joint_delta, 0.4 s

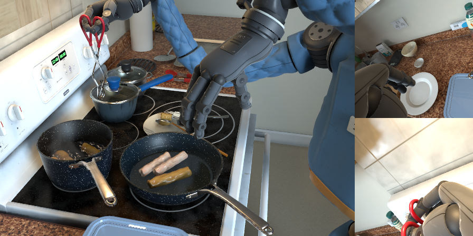R joints 54 41 28 88 48 -92 60, 563 -552 389, 66 67 -35, 66 -73 -16, 0, tips 17 44 122, 24 54 123, 6 45 64, -14 43 56. L joints 122 0 -89 71 -98 89 -109, 536 -73 378, 0 0 -100, -100 0 0, 96, tips 17 13 122, 29 -106 123, 6 -107 125, -18 -107 121. Torso joints 424. Camera 879 351 686, -46 -73 -51, -85 53 1

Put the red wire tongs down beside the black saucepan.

R570569375452583389391500t501502500i500496499m500500500r500500500
